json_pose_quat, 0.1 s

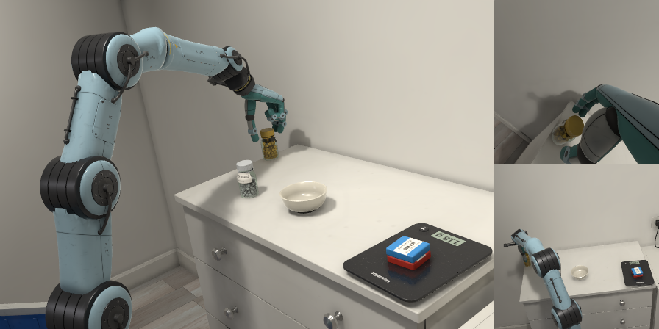R 526 701 85, 0 0 -100, 64 77 0, 70, tips 18 12 148, 28 99 149, 8 99 149, -11 48 78, -25 47 71. Camera 776 -817 552, -20 92 -34, 98 15 -16
{"arm": {"position": [0.526, 0.701, 0.085], "rotation": [0.002, 0.342, 0.940, -0.001], "gripper": 0.070, "thumb": [0.018, 0.012, 0.148], "index": [0.028, 0.099, 0.149], "middle": [0.008, 0.099, 0.149], "ring": [-0.011, 0.048, 0.078], "little": [-0.025, 0.047, 0.071]}}

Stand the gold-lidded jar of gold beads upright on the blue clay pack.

{"arm": {"position": [0.527, 0.701, 0.062], "rotation": [0.002, 0.342, 0.940, 0.000], "gripper": 0.061, "thumb": [0.018, 0.017, 0.148], "index": [0.028, 0.094, 0.149], "middle": [0.008, 0.094, 0.149], "ring": [-0.011, 0.048, 0.079]}}
